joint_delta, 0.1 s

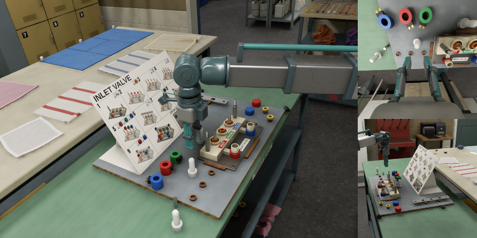R joints -27 95 124 124 0 -95 28, 679 319 156, 0 -1 -100, -1 -100 1, 30. Torso joints 632. Camera 288 939 709, 48 -69 -54, -85 -52 -9

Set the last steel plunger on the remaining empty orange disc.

R455481514514502520545501
